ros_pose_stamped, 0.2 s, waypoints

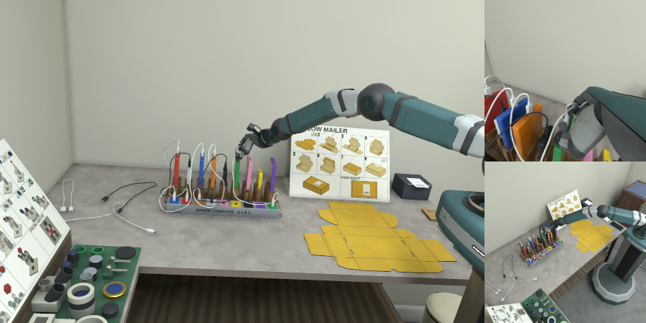R 587 -641 180, 57 -4 -82, 3 -100 7, 1, tips 18 36 107, 18 59 109, 7 45 62. Base. Camera 695 742 707, -9 -93 -37, -99 6 10
pose: {position: {x: 0.5866, y: -0.6415, z: 0.1804}, orientation: {x: 0.953, y: 0.025, z: 0.300, w: 0.028}}
gripper: {position: 0.0014}
thumb: {thumb_x: 0.0183, thumb_y: 0.0359, thumb_z: 0.1069}
index: {index_x: 0.0180, index_y: 0.0594, index_z: 0.1085}
middle: {middle_x: 0.0066, middle_y: 0.0453, middle_z: 0.0621}
base: {forward: 0.0000, left: 0.0000, turn_left: 0.000}

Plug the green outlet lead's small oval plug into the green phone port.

pose: {position: {x: 0.5874, y: -0.6433, z: 0.1780}, orientation: {x: 0.958, y: 0.013, z: 0.286, w: 0.005}}
gripper: {position: 0.0000}
thumb: {thumb_x: 0.0194, thumb_y: 0.0483, thumb_z: 0.1000}
index: {index_x: 0.0203, index_y: 0.0477, index_z: 0.1023}
middle: {middle_x: 0.0066, middle_y: 0.0453, middle_z: 0.0620}
